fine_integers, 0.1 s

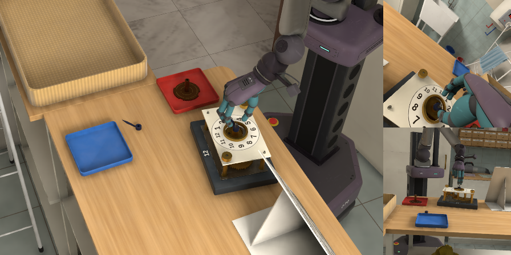R 564 108 149, 2 -4 -100, 91 -42 4, 29, tips 15 25 125, 24 68 125, 6 68 125, -10 41 65, -21 40 58. Camera 1488 802 1363, -50 -46 -74, -71 70 4
56389,10832,14895,26029,16704,-74,2868,1502,2471,12476,2365,6828,12534,649,6850,12539,-985,4056,6533,-2132,3960,5840

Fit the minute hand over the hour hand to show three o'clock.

57916,7844,16641,26861,15470,-53,2904,1498,2410,12468,2361,6823,12536,647,6843,12542,-989,4023,6523,-2132,3860,5939
